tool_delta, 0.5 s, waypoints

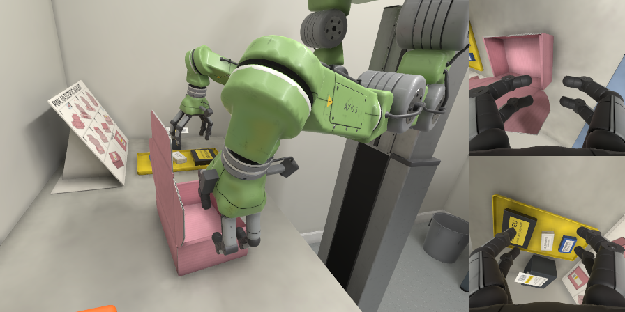R -133 284 829, -14 98 13, -75 -2 -66, 97, tips 19 -57 147, 18 56 147, -18 56 147, -18 -57 147. L -5 259 340, -17 90 40, 37 43 -83, 43, tips 19 30 130, 18 -29 130, -18 -29 131, -18 29 131. Base. Camera 410, 3 39 92, 100 -7 0

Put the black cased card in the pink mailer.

R465411545511505546501t500500500i500500500m500500500r500500500 L500500500500500500499t500499500i500500500m500500499r500500499 B500500500
